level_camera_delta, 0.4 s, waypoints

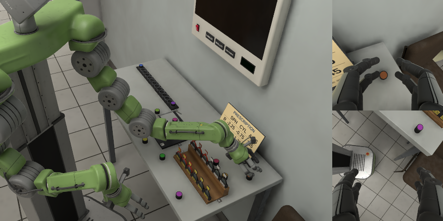R -117 995 651, 19 95 25, 92 -9 -39, 126, tips 18 -74 147, 18 74 147, -18 74 147, -18 -74 147. L 399 1020 859, 70 71 -11, -3 -12 -99, 36, tips 18 26 146, 18 -26 146, -18 -26 146, -18 26 146. Base. Camera 1100, 2 64 77, 100 -3 0

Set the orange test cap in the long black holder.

R500500500500500500500 L504532505514497503499t500499500i500500500m500500500r500500500 B500500500
